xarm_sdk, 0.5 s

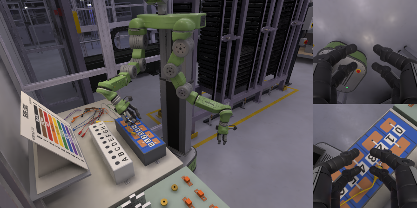R 498 150 987, -30 55 -78, 88 48 0, 17, tips 18 -16 147, 18 16 147, -18 16 147, -18 -16 147. L 11 487 667, 0 0 -100, 89 46 0, 26, tips 18 21 147, 18 -21 147, -18 -21 147, -18 21 147. Base. Camera 1078 839 1586, -65 -58 -49, -64 76 -6
right.set_servo_cartesian([498.0, 149.7, 987.3, -179.8, -38.7, 118.3])
right.set_gripper_position(112)
right.move_thumb(18.4, -16.3, 146.8)
right.move_index(18.4, 16.4, 146.9)
right.move_middle(-18.4, 15.5, 146.5)
right.move_ring(-18.4, -15.8, 146.9)
left.set_servo_cartesian([10.6, 487.4, 666.8, -180.0, -0.2, 117.7])
left.set_gripper_position(175)
left.move_thumb(18.5, 20.9, 146.6)
left.move_index(18.4, -21.1, 146.7)
left.move_middle(-18.4, -21.3, 146.8)
left.move_ring(-18.4, 21.1, 146.8)
base.move(0.0, 0.0, 0.0)

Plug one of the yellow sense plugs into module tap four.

right.set_servo_cartesian([527.1, 138.4, 973.9, -180.1, -61.1, 98.7])
right.set_gripper_position(114)
right.move_index(18.4, 17.1, 147.1)
right.move_middle(-18.4, 15.6, 147.2)
right.move_ring(-18.4, -15.7, 147.0)
left.set_servo_cartesian([10.4, 487.6, 666.7, -180.0, -0.2, 117.7])
left.set_gripper_position(172)
left.move_thumb(18.5, 20.6, 146.6)
left.move_index(18.4, -21.2, 146.7)
left.move_middle(-18.4, -21.3, 146.7)
left.move_ring(-18.4, 20.5, 146.8)
base.move(-0.1, 0.0, 0.0)
